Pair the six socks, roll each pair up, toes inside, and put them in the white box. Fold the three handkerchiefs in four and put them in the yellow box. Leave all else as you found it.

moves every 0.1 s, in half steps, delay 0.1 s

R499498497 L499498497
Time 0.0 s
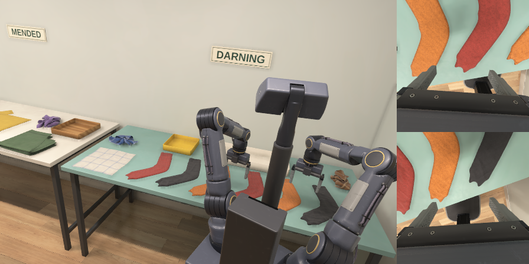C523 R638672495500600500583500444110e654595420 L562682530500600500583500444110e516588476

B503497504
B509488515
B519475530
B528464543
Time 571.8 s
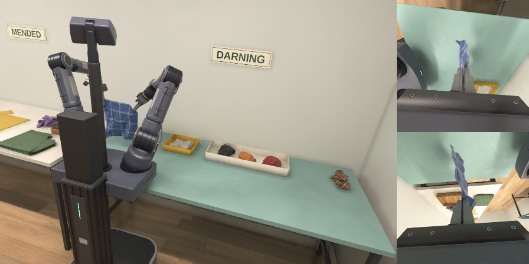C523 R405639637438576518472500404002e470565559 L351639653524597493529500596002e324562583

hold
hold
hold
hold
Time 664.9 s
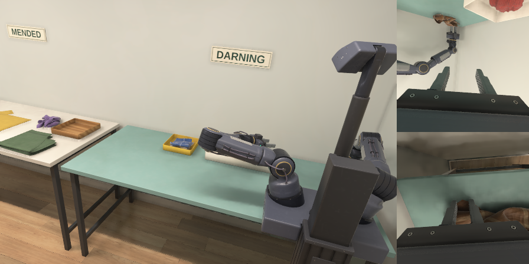C523 R767718600500600500472500404022e732625538 L619655577594517530469500595055e520619499

R499506497500500500497
hold
hold
R499506497500500500496
R499504497500500500497
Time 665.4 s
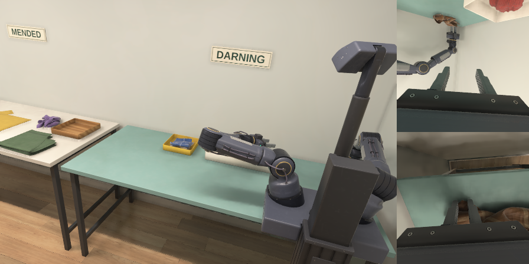C523 R767718600500600500472500404018e732625538 L619655577594517530469500595055e520619499

hold
R501506496500500500497
hold
R501506496500500500497
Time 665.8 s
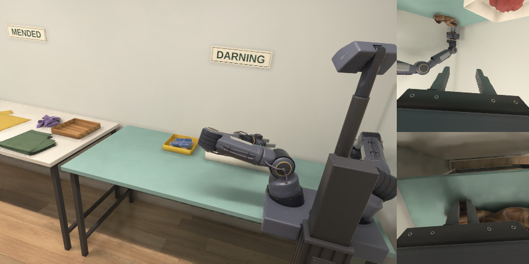C523 R767718600500600500472500404014e732625538 L619655577594517530469500595055e520619499

hold
R499506497500500500497
hold
R499506497500500500497
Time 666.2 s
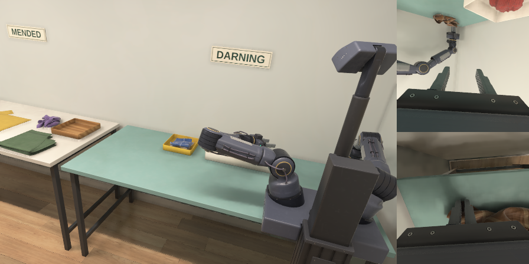C523 R767718600500600500472500404006e732625538 L619655577594517530469500595055e520619499

hold
hold
hold
R501504496
hold
hold
R499506497
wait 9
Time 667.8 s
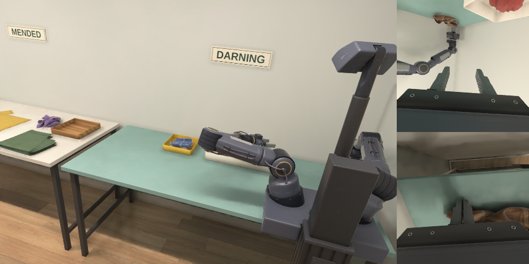C523 R767718600500600500472500404002e732625538 L619655577594517530469500595055e520619499

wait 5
R501504496
hold
R499502497
hold
hold
hold
R499468494
R494436491
R489418491503498499500
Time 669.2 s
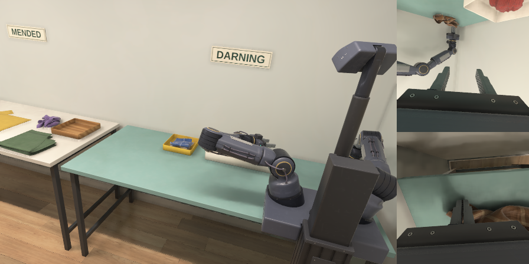C523 R767714600500600500472500404002e731623538 L619655577594517530469500595055e520619499

R483420486506498499500
R477424485507500497500
R470426483508500498500
R466426483507500500500
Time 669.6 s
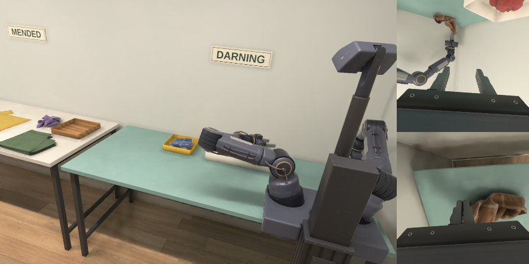C523 R762698597502600504473505404002e728606534 L619655577594517530469500595055e520619499

R467428481506500499500
R467426481507500497500
R468428479509500497500
R468426479511500498500
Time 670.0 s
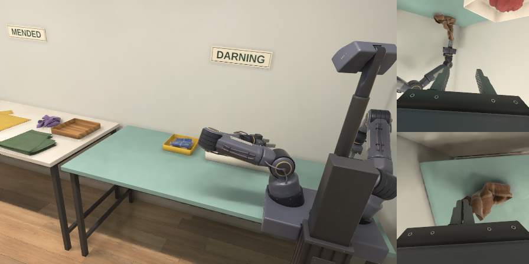C523 R755683594503599510473510404002e722591527 L619655577594517530469500595055e520619499

R468428479509500497500
R468428479508500498500
R467428478508500498500
R468430479508500498500
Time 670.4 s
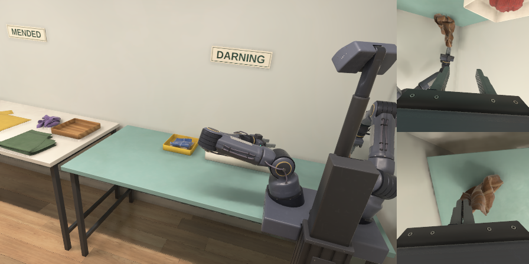C523 R749668590505598517473518405002e717578516 L619655577594517530469500595055e520619499

R467430478509500497500
R465432477509500497500
R462430478511500498500
R464430479508500498500
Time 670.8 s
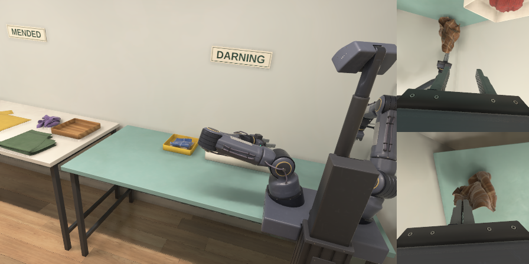C523 R741653585507597524473525407002e712568504 L619655577594517530469500595055e520619499

R464430479508500498500
R463432480508500498500
R461430479509500497500
R461432479509500497500
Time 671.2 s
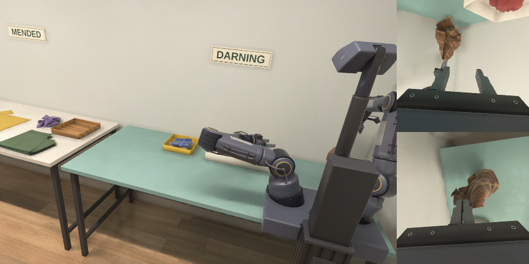C523 R733639582508595530474532409002e710562492 L619655577594517530469500595055e520619499

R458432480509500497500
R455436480510500499500
R449438479510500499500
R443448477509500497500
